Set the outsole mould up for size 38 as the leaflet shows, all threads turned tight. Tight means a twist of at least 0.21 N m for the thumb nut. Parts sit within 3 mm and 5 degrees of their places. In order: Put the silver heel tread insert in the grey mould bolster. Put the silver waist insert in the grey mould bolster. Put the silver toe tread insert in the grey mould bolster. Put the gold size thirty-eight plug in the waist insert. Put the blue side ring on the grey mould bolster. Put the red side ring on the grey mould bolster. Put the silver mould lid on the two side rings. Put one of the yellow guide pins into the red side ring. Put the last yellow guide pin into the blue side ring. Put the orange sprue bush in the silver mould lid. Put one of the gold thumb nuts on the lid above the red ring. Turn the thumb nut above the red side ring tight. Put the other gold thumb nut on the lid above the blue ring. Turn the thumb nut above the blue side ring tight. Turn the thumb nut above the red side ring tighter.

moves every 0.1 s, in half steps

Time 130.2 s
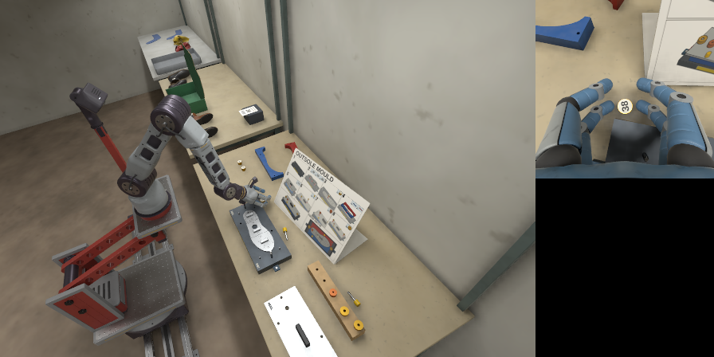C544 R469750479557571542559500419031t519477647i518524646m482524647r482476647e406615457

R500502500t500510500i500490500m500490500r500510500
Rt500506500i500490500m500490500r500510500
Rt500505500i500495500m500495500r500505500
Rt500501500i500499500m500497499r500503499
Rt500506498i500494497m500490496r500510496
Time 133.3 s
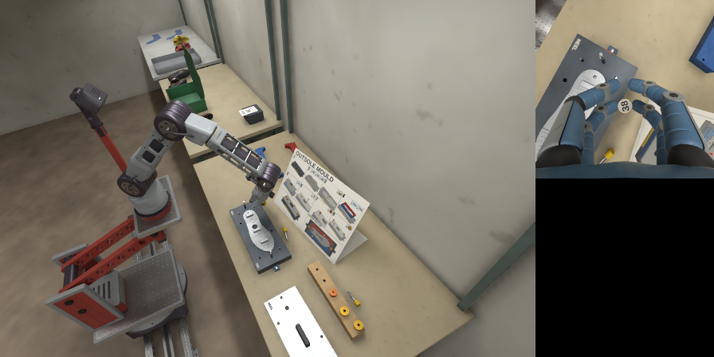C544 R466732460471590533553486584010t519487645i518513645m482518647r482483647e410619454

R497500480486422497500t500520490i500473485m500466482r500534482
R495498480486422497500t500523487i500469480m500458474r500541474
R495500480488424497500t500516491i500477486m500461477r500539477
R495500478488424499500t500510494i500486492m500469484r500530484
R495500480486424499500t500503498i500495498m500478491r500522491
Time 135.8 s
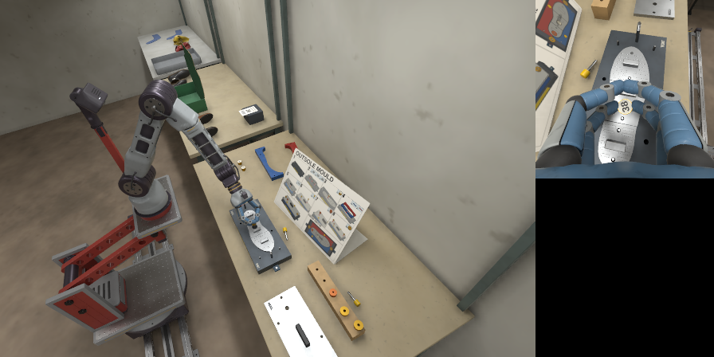C544 R460737432542571443420499440000t518493641i518504640m482517646r482484646e395606468

Rt500490504i500512506m500495499r500505499
hold
Rt500505498i500493497m500480492r500520492
Rt500522488i500471482m500463479r500537479
Rt500529482i500462472m500454468r500546468
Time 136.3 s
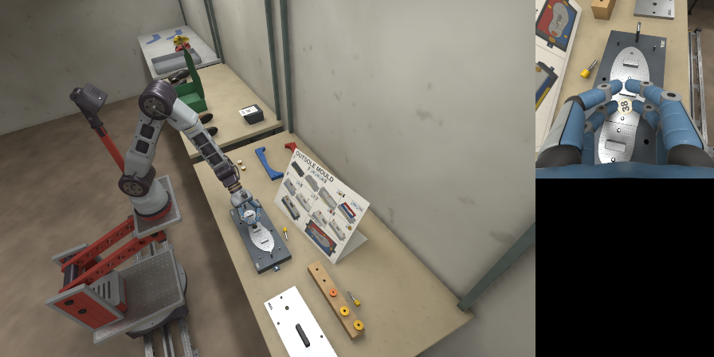C544 R460737432542571443420499440000t518493641i518504641m482517647r482483646e395606468

Rt500519488i500474481m500457471r500543471
R500500498t500512493i500483489m500464479r500536479
Rt500505497i500491496m500473487r500527487
Rt500499500i500500501m500482492r500518492
Rt500492503i500510504m500491497r500508497
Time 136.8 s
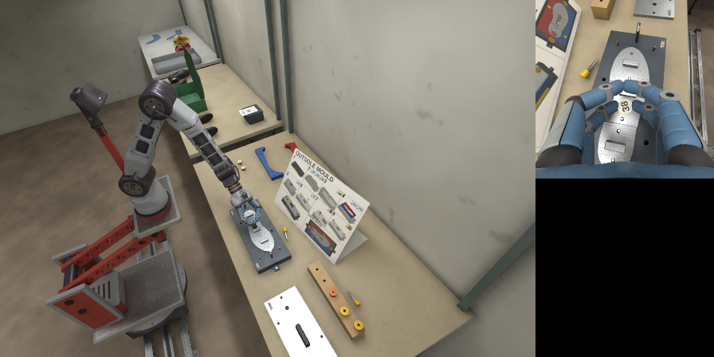C544 R460737432542571443420499440000t518492641i518505641m482517647r482483646e395606468

Rt500490504i500513505m500495499r500505499
Rt500499501i500503501m500487495r500513495
Rt500516493i500480489m500469484r500531485
Rt500528483i500463474m500455470r500545470
Rt500523485i500468477m500455469r500545469
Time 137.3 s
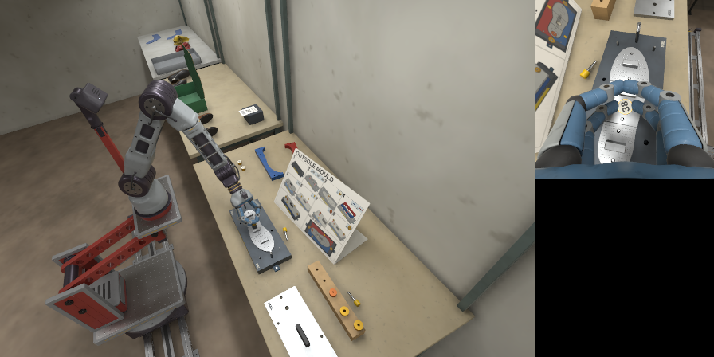C544 R460737432542571443420499440000t518494641i518504639m482516646r482484646e395606468

Rt500515492i500479487m500461477r500539477
Rt500508496i500487494m500469484r500531484
Rt500502499i500496499m500478490r500522490
Rt500495502i500505503m500487496r500512496
Rt500490504i500512505m500495499r500505499
Rt500492503
Rt500503498i500496498m500483493r500517493
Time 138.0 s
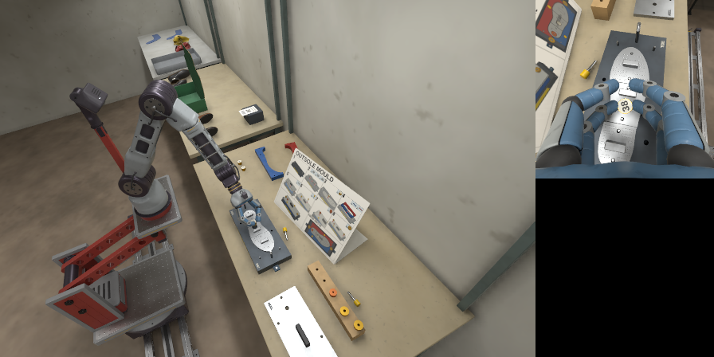C544 R460737432542571443420499440013t518485645i518514645m482518647r482483647e395606468

Rt500520490i500474485m500466481r500534481
Rt500529483i500462473m500454468r500546468
Rt500521487i500471479r500545469
Rt500515491i500479486m500460476r500539476
Rt500508495i500487493m500468483r500531484
Rt500502499i500496498m500477490r500523490
Rt500495502i500505503m500486495r500513495
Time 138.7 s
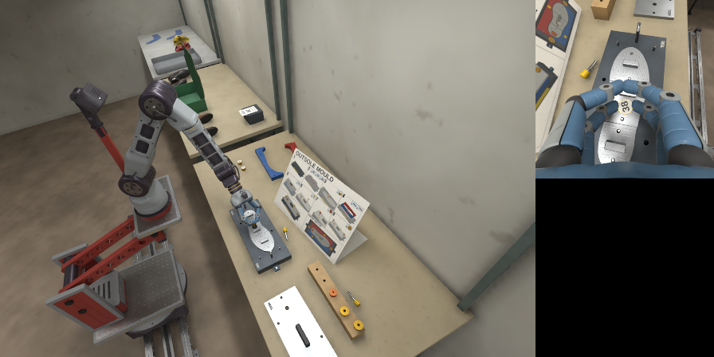C544 R460737432542571443420499440000t518493641i518505640m482517646r482484646e395606468

Rt500490504i500513506m500495499r500504499
Rt500491503i500512505
Rt500503498i500496498m500483493r500517493
R500500498502500500500t500520490i500474484m500466481r500534481
R500504498506500500500t500529482i500461472m500454468r500546468
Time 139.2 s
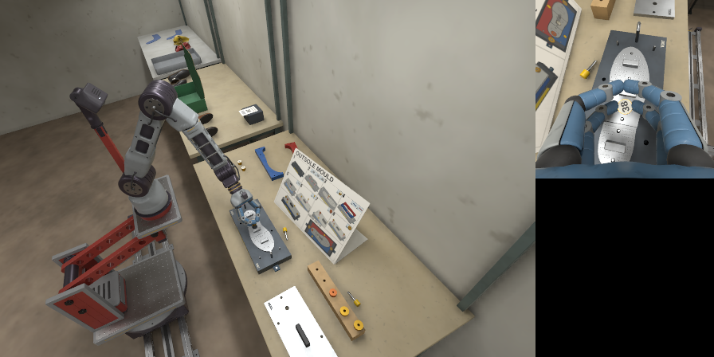C544 R460737432542571444420500440000t518494641i518504640m482516646r482484646e395606468

R500508496512500501500t500521487i500472479m500455469r500545469
R500514494516500499500t500514492i500480488m500461477r500538477
R501514492514500499500t500507496i500488494m500469484r500530484
R500518496t500501499i500497499m500478490r500522491
R500516500t500494502i500506503m500487495r500512496
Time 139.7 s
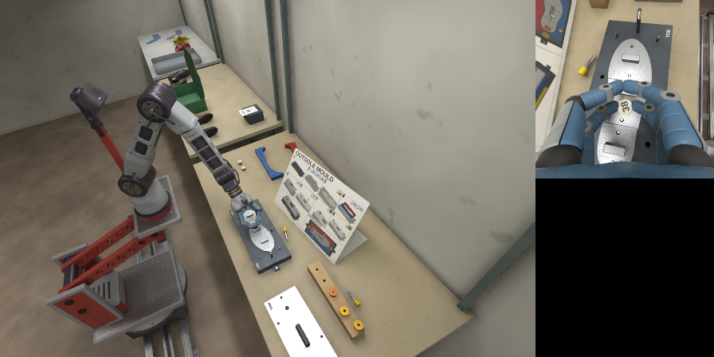C544 R461741431542576451420506441000t518492641i518505640m482517646r482483646e395606465

R500516502t500490504i500513506m500495499r500505499
R500510500
R500506500t500507497i500491495m500478490r500522490
R500504500t500523488i500469481m500462478r500539478
Rt500528483i500462473m500454469r500546468
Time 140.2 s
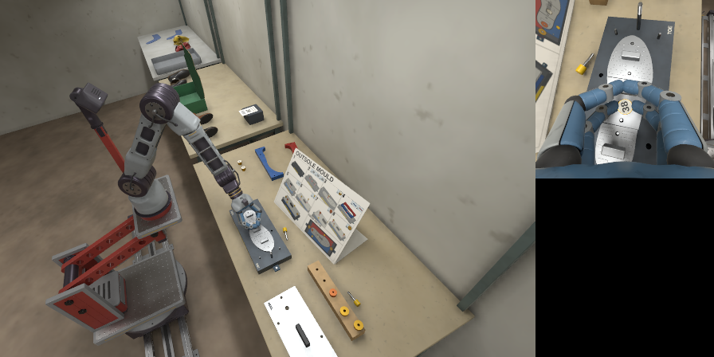C544 R461742431542576451420506441000t518494640i518504639m482517646r482484646e397607465

Rt500518489i500476483m500458473r500542472
Rt500511494i500484491m500465481r500535481
Rt500504498i500493497m500473488r500526488
Rt500498501i500502502m500482494r500517493
Rt500491503i500511505m500492498r500507498
Rt500491503i500513505m500495499r500505498
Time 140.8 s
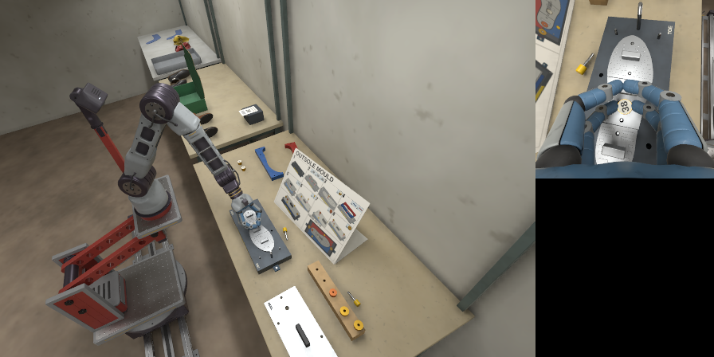C544 R461742431542576451420506441001t518490642i518507642m482517646r482483647e397607465

Rt500500501i500501500m500486495r500515494
Rt500517492i500477487m500469484r500533483
Rt500529483i500462473m500456470r500546469
Rt500522486i500470478r500546469
Rt500515491i500479487m500461477r500540476
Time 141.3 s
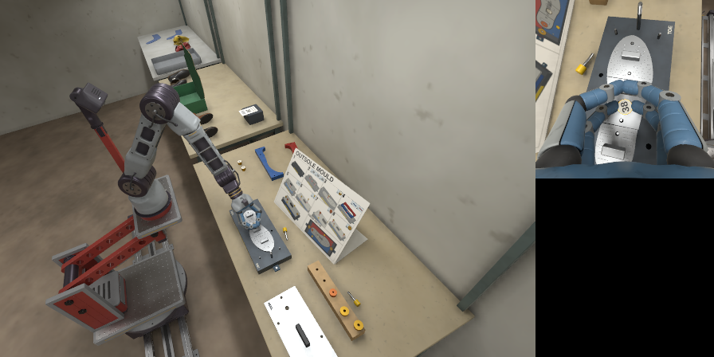C544 R461742431542576451420506440000t518494641i518504639m482516645r482484646e397608465

Rt500509495i500488493m500469484r500532483
Rt500502499i500496499m500477491r500523490
Rt500495502i500505503m500487496r500514495
Rt500490504i500513506m500495500r500505499
Rm500495499
Rt500507497i500492496m500479491r500523490
Rt500523488i500470481m500463479r500539477
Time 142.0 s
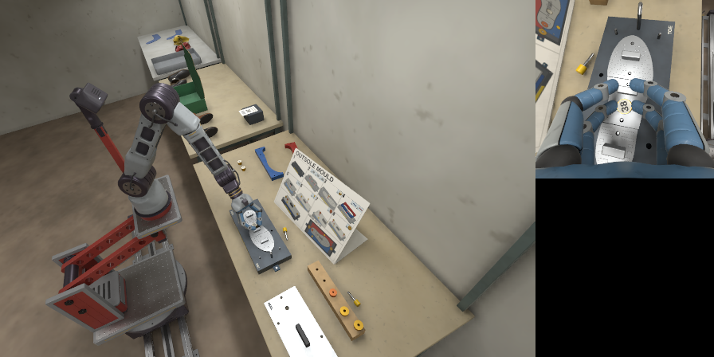C544 R461742431542576451420506441010t518486644i518513644m482516646r482482647e397607465

Rt500528483i500462473m500456470r500547468
Rt500519488i500474482m500457472r500544470
Rt500512493i500483490m500464480r500537479
Rt500506497i500491496m500472487r500528486
Rt500499500i500500501m500481493r500520492
Rt500492502i500509504m500491497r500510496
Rt500490503i500513505m500496499r500505498
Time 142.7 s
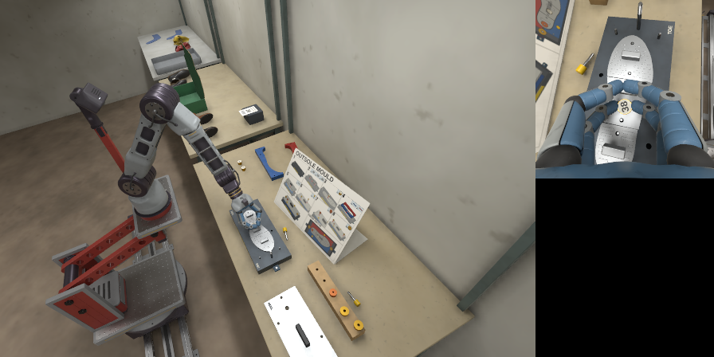C544 R461742431542576451420506440000t518491642i518506641m482516646r482482647e397607465

Rt500498501i500503501m500488496r500514495
Rt500515493i500481489m500471485r500532484
Rt500528484i500463475m500457472r500545470
Rt500524486m500456470r500546468
R500500500t500516491i500478486m500460476r500540475
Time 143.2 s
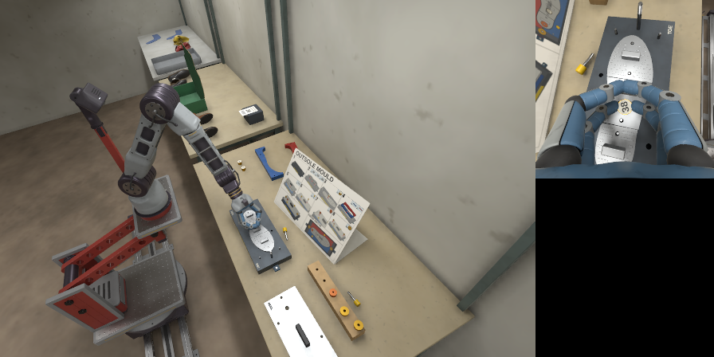C544 R461742431542576451420506440000t518494640i518504639m482516645r482484646e397608465

R500494500t500509495i500486493m500468484r500533483
R500484500t500503498i500495498m500476490r500524489
R500472500t500496501i500504502m500486495r500515494
R496470500t500490504i500513505m500495499r500505498
R486478495i500512505r500505499
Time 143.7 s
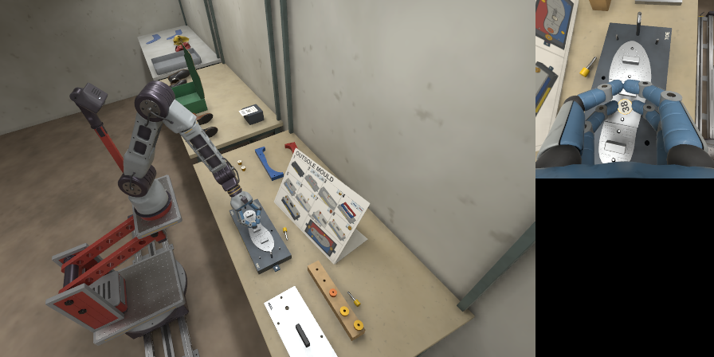C544 R460738431542576451420506441003t518489642i518508642m482517646r482483646e393605465

R473492488t500503500i500497499m500483494r500517494
R457498481t500520491i500474486m500466482r500534482
R449500479500500502500t500529482i500461472m500454468r500546468
R455498481t500521487i500472480m500456470r500545470
R469504488t500513492i500481488m500463478r500538478
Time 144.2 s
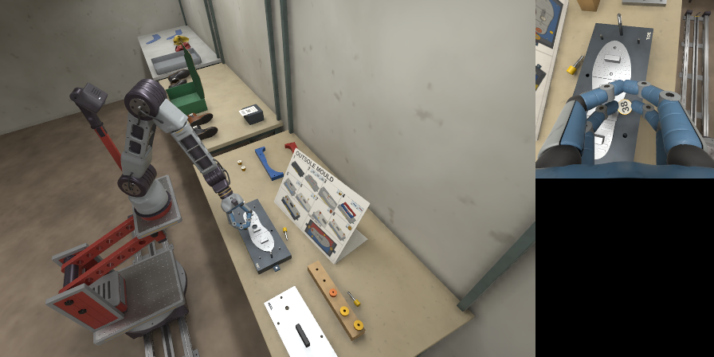C544 R450736427542576451420505440000t518494641i518504639m482516646r482484646e388602462

R484512495t500506496i500490495m500471485r500529485
R496520500t500500499i500499500m500480492r500520492
R500526500t500494502i500508504m500490496r500511496
R498526500t500490504i500513506m500495499r500505499
R500518500t500493503i500510504m500493498r500507498
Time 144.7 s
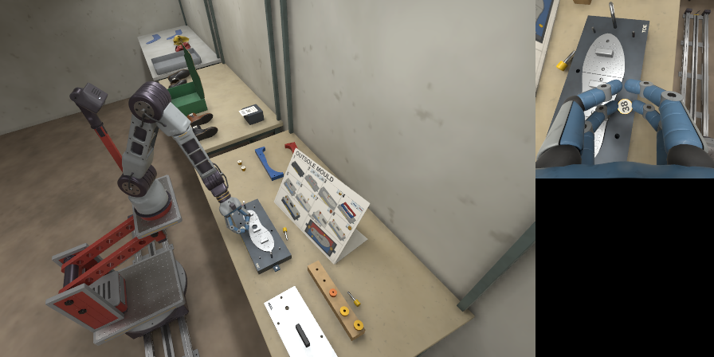C544 R448741426542576451420505440007t518488643i518510643m482517647r482483647e392604461

R500510500t500510495i500486493m500474488r500526488
R500504500t500526486i500466478m500459475r500541475
Rt500527484i500464474m500455469r500546468
Rt500517490i500477484m500459474r500541473
Rt500510494i500485491m500467482r500534481
Rt500503498i500494497m500476489r500525488
Rt500498501i500501501m500482493r500519493
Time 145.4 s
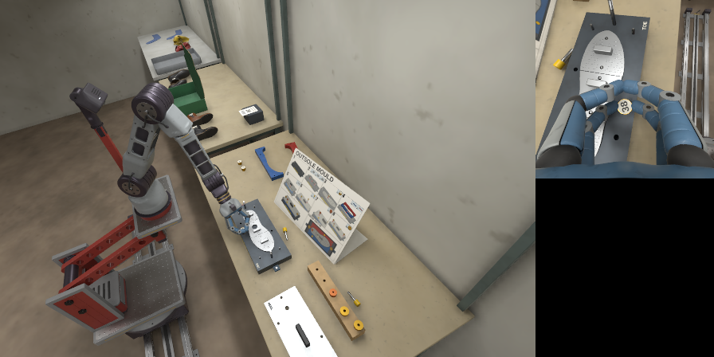C544 R448743426542576451420505440000t518493641i518504640m482516646r482483646e393605461

Rt500495501i500505502m500486495r500514494
Rt500486503i500515505m500497498r500503498
Rt500481504i500522506m500507500r500494500
Rm500509500r500493500
Rt500492502m500509501r500492500
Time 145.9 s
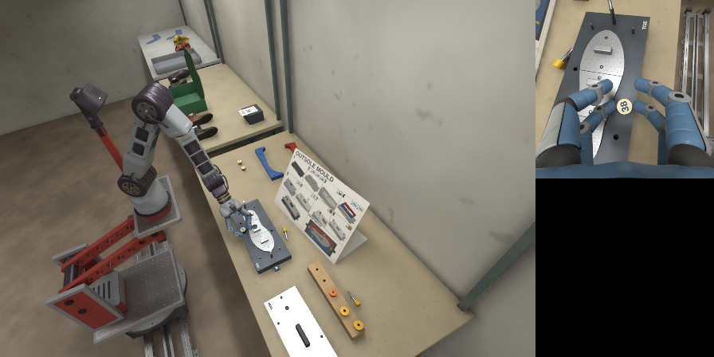C544 R448743426542576451420505440034t518474645i518524646m482521646r482479646e393605461

Rt500498501i500503500m500504501r500495500
Rt500500501
Rt500501500r500496501
Rt500501500i500499500
Rt500501500
Rt500501500
R502500500498504500500t500501500r500496501
R502500502496508500500t500501500i500499500
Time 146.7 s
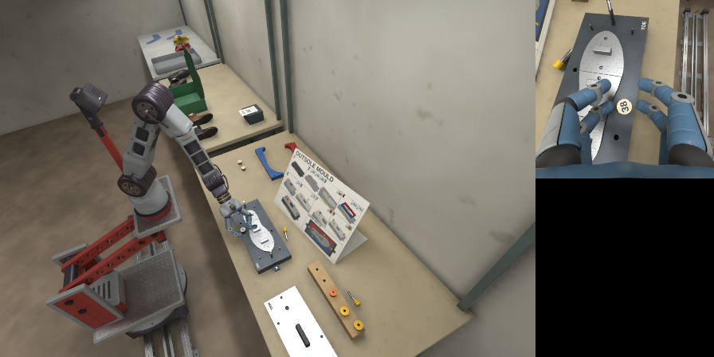C544 R448743426541576449419505442036t518474646i518526647m482525647r482476646e393605461

R502500502492516499500t500501500r500495502
R502500502488524499500
R502500504488524499500
R502502502490518499500
Rr500493502
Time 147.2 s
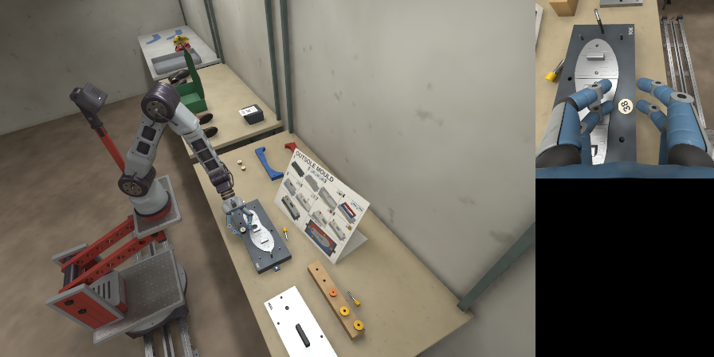C544 R448742427532571437410501456035t518475646i518525647m482525647r482476647e398608466

hold
hold
Ri500499500m500498500r500498501
Rt500504500i500496500m500495500r500504500
Rt500508500i500492500m500492500r500508500
Rt500510500i500490500m500490500r500511500
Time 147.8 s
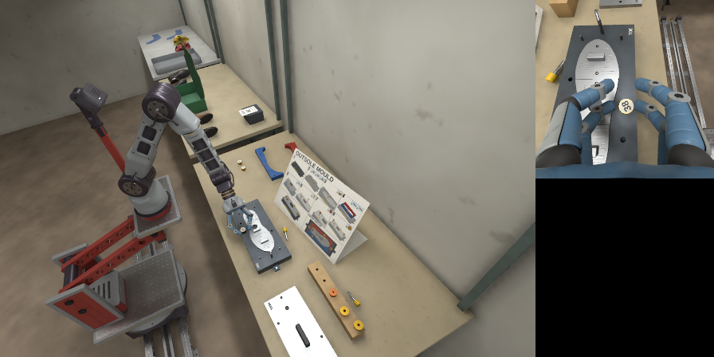C544 R448742427532571437410501456024t518480646i518520647m482520647r482478647e398608467

Rt500505500i500495500m500494500r500511500
Rt500505500i500495500r500501500
Rt500502499i500497499m500494498r500505498
R500500500t500509496i500486494m500483493r500516493
Rt500516492i500476488m500471486r500528487
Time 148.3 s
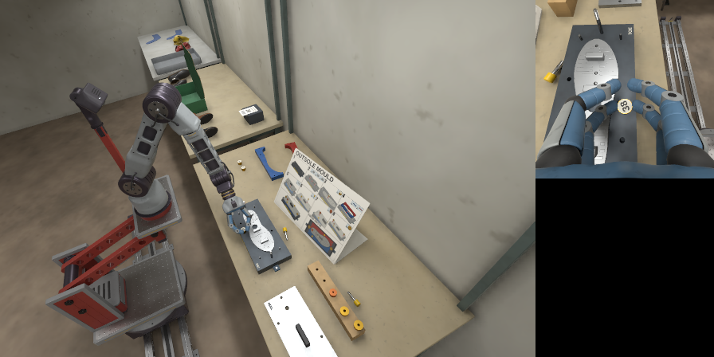C544 R448742427532571437410501456002t518490644i518508643m482517647r482482647e398608467

Rt500520489i500471483m500464479r500536480
Rt500513493i500481489m500466482r500534482
Rt500506497i500491495m500476489r500525489
Rt500499500i500501500m500485494r500515494
Rt500492503i500510504m500495499r500506499
Rr500506498
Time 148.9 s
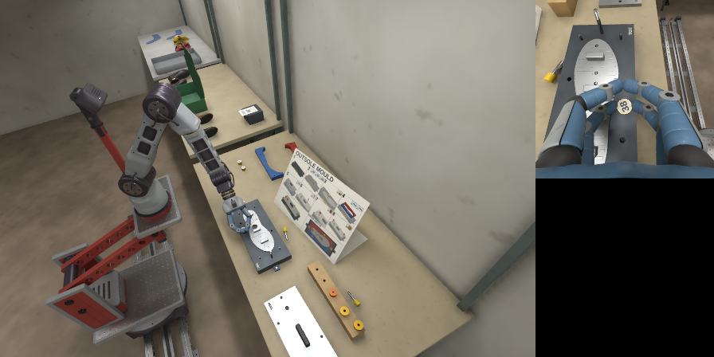C544 R448742427532571437410501456000t518490644i518506643m482516647r482482647e398608467

Rt500497501i500504502m500491497r500509497
Rt500510495i500486493m500477490r500523490
Rt500521489i500472483m500464480r500536480
Rt500522487i500470480m500459474r500541474
Rt500513493i500481489m500465480r500536480
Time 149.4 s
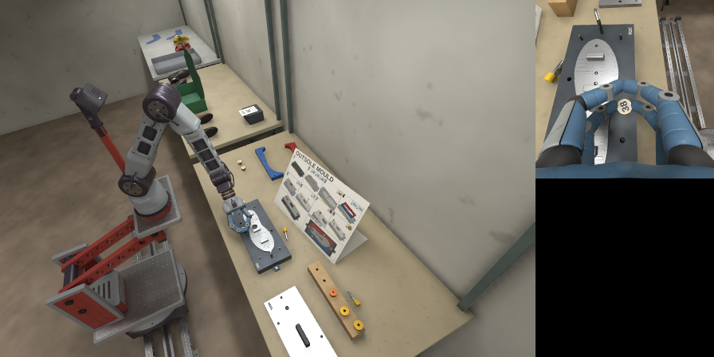C544 R448742427532571437410501456000t518493642i518503641m482516646r482483646e398608467

Rt500506497i500491495m500474487r500527487
Rt500499500i500500501m500483493r500518493
Rt500492503i500510504m500493498r500508498
Rt500491503i500511504m500495498r500506498
Rt500496501i500506502m500491497r500509497
Rt500512494i500485492m500474488r500525488
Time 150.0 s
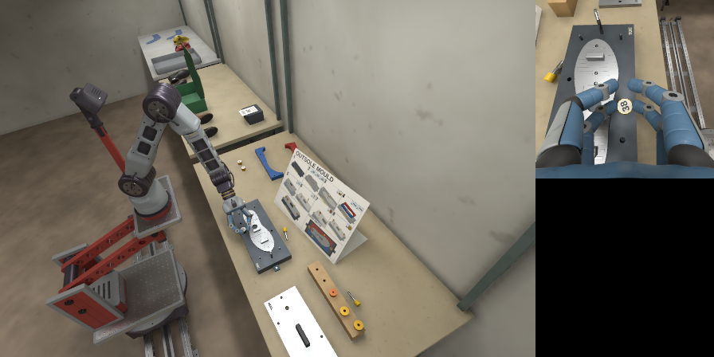C544 R448742426532571437410501456012t518485645i518512645m482517647r482482647e398608467

Rt500525487i500468480m500460476r500540476
Rt500526485i500465475m500454468r500546469
Rt500516491i500477485m500460475r500541475
Rt500509494i500485491m500467482r500533482
Rt500503498i500494497m500476489r500524489
Rt500496501i500504502m500485495r500515495
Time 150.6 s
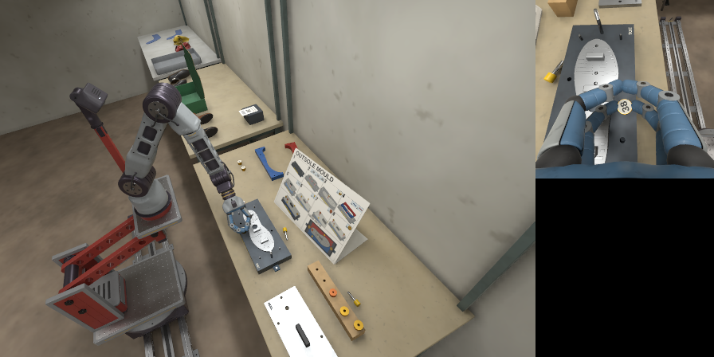C544 R448742426532571437410501456000t518492642i518503640m482516646r482483646e398608467

Rt500490503i500513505m500495498r500505498
Rt500491503r500506498
Rt500504499i500496498m500481492r500519492
Rt500520490i500473484m500464480r500536480
Rt500529483i500462473m500454468r500546469
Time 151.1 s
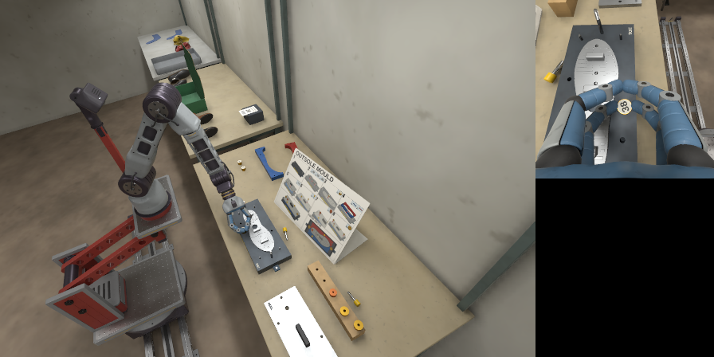C544 R448742426532571437410501456000t518493641i518503640m482516646r482483646e398608467

Rt500519488i500473481m500456470r500544471
Rt500512493i500483490m500463479r500537479
Rt500506497i500492496m500472486r500529486
Rt500499500i500500501m500480492r500520492
Rt500493503i500509504m500490497r500510497
Rt500490503i500514505m500495498r500506498
Rt500496502i500507503m500491497r500510497
